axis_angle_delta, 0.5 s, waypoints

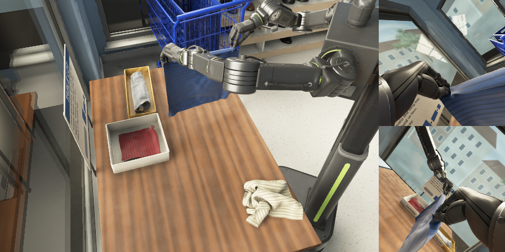R 466 -33 1168, 31 39 -87, 52 69 50, 0, tips 12 31 105, 16 40 105, 3 41 107, -10 38 103, -23 40 92. L 682 152 1166, 54 -20 -82, -77 28 -58, 0, tips 13 -31 105, 21 -38 104, 5 -39 106, -11 -38 103, -24 -40 92. Base. Camera 133 1060 1906, 31 -60 -74, -90 -43 -3

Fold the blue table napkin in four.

right position: 0.0 0.0 -0.2; rotation: -0.43 0.86 -0.29 0.8; gripper: 0.0; thumb: 0.3 2.3 -1.0; index: 0.0 -1.2 -0.5; middle: 0.2 -0.9 -0.5; ring: 0.0 0.0 0.0; little: 0.0 0.0 0.0
left position: 0.2 0.0 0.0; rotation: -0.04 0.17 -0.99 0.5; thumb: 0.2 -2.0 -0.8; index: -0.5 0.9 -0.4; middle: -0.1 0.7 -0.4; ring: 0.0 0.0 0.0; little: 0.0 -0.1 0.0
base: 0.0 0.0 0.0
